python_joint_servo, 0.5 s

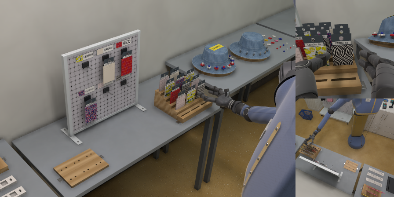R joints -23 43 22 55 12 28 152, 468 -1103 864, 89 -46 -6, -46 -88 -12, 85, tips 0 -54 177, 15 53 178, -15 53 178. Torso joints 914. Base. Camera 221 834 2076, 26 -79 -56, -94 -34 5
arm.servo_j([-0.405, 0.757, 0.386, 0.966, 0.215, 0.494, 2.647])
arm.gripper.move(0.085)
arm.move_thumb(0.000, -0.054, 0.177)
arm.move_index(0.015, 0.053, 0.178)
arm.move_middle(-0.015, 0.053, 0.178)
torso.move(0.914)
base.move(0.000, 0.000, 0.000)

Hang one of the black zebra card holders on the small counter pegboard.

arm.servo_j([-0.347, 0.776, 0.367, 0.916, 0.191, 0.500, 2.635])
arm.move_thumb(0.000, -0.055, 0.177)
arm.move_index(0.015, 0.052, 0.178)
